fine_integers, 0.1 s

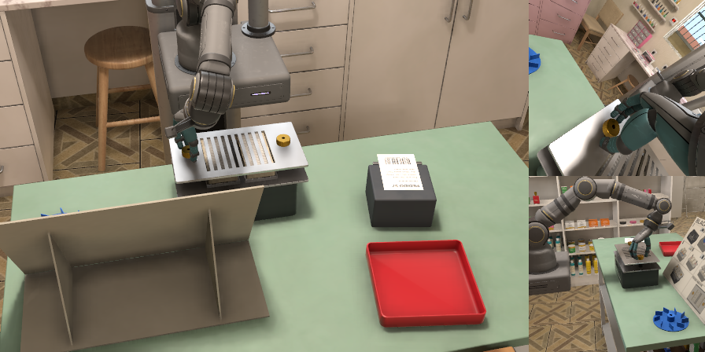R 472 -93 921, 0 -1 -100, -97 -25 0, 35, tips 13 15 104, 20 63 105, 5 63 105. Base. Camera 1562 -179 1748, -75 16 -64, 21 98 0
47158,-9296,92110,24800,-19196,32,3544,1265,1502,10444,2032,6284,10510,489,6327,10540,0,0,0

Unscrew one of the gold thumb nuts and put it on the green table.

47166,-9241,92090,24964,-18976,37,2304,1265,2402,10444,2031,5484,10510,489,5427,10540,1,-2,-1
